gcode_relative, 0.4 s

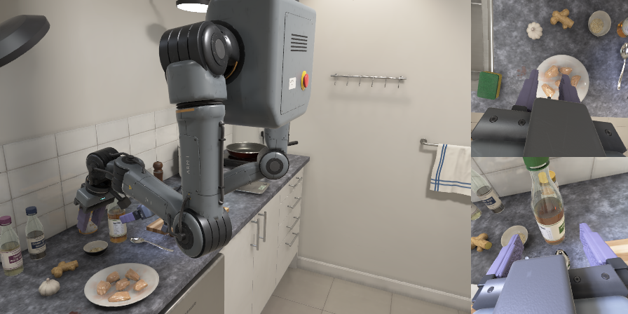R 535 -115 128, 90 2 -44, 2 -100 0, 94. L 436 177 241, 41 -3 -91, -10 -99 -1, 36. Base. Camera -330 852 708, 41 -87 -28, -90 -43 1

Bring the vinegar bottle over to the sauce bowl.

T1 G91 G1 X16.6 Y1.1 Z-13.1 A0.0 B0.0 C-0.2 S94.0
T2 G91 G1 X0.1 Y-14.7 Z-4.3 A-0.2 B3.6 C-2.3 S36.0
